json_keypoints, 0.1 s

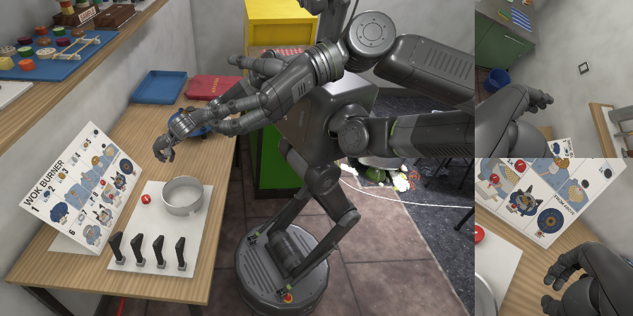R 439 -284 132, -11 -12 -99, 76 -65 0, 12, tips 15 33 123, 23 60 125, 6 61 124, -10 40 66, -21 39 59. L 379 217 684, 68 -72 -16, -63 -68 37, 96, tips 15 12 123, 21 -106 124, 4 -106 125, -13 -107 122, -28 -104 102. Base. Camera 527 593 901, -30 -67 -68, -91 42 -1
{"right": {"points": [452.2, -269.7, 250.3, 426.5, -273.9, 132.1, 450.9, -294.9, 131.9], "thumb": [15.5, 33.4, 123.2], "index": [23.4, 60.5, 124.9], "middle": [6.2, 60.7, 124.4], "ring": [-9.9, 39.7, 65.5], "little": [-21.0, 38.8, 59.1]}, "left": {"points": [298.2, 303.2, 703.4, 342.7, 177.6, 705.1, 416.2, 256.7, 662.6], "thumb": [15.0, 12.0, 123.1], "index": [21.1, -105.6, 124.2], "middle": [3.9, -106.2, 125.3], "ring": [-12.6, -106.9, 121.5], "little": [-28.1, -104.4, 102.2]}, "base": [0.0, 0.0, 0.000]}

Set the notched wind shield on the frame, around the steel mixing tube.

{"right": {"points": [486.6, -210.7, 240.1, 457.3, -226.1, 123.9, 481.2, -243.0, 123.8], "thumb": [15.5, 31.4, 124.2], "index": [23.4, 62.5, 124.9], "middle": [6.2, 62.7, 125.4], "ring": [-9.9, 39.7, 66.5], "little": [-21.1, 38.8, 60.1]}, "left": {"points": [298.4, 303.5, 703.4, 342.8, 177.8, 705.0, 416.3, 256.8, 662.5]}, "base": [0.2, 0.0, 0.000]}
